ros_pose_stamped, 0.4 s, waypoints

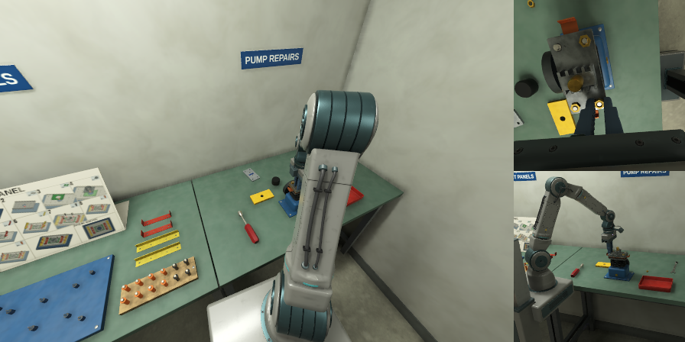R 441 -236 176, 0 -1 -100, -100 3 0, 12. Base. Head -20 41. Camera 2 120 726, 71 -26 -66, -35 -94 0
pose: {position: {x: 0.4408, y: -0.2357, z: 0.1762}, orientation: {x: 0.697, y: -0.718, z: 0.002, w: 0.004}}
gripper: {position: 0.0120}
base: {forward: 0.0000, left: 0.0000, turn_left: 0.000}
head: {pan: -0.354, tilt: 0.715}

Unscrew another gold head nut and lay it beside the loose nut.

pose: {position: {x: 0.4408, y: -0.2349, z: 0.1750}, orientation: {x: 0.694, y: -0.720, z: 0.001, w: 0.004}}
gripper: {position: 0.0270}
